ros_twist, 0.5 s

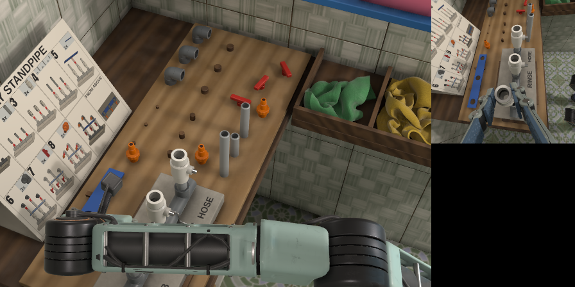R 557 251 264, 34 -48 -81, -82 -58 0, 31. Base. Camera 83 552 1156, 40 -48 -78, -77 -64 0

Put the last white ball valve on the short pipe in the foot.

twist: {linear: {x: -0.021, y: 0.004, z: -0.033}, angular: {x: 0.00, y: 0.00, z: 0.00}}
gripper: {position: 0.000}
cmd_vel: {linear: {x: 0.000, y: 0.000}, angular: {z: 0.000}}
